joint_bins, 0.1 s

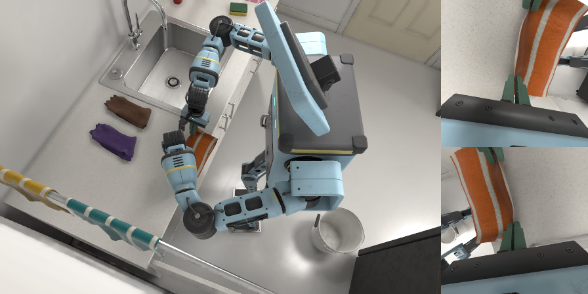R joints 84 36 -95 115 72 -71 12, 375 -83 950, 8 20 -98, 94 -34 1, 2. L joints 84 23 -92 95 82 -78 -38, 417 42 948, -4 -13 -99, -94 35 -1, 5. Torso joints 521. Base. Camera 314 567 2173, -5 -43 -90, -100 -5 7

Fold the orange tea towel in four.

128 128 129 125 129 128 125 5 128 126 129 123 129 128 125 5 128 128 128 128
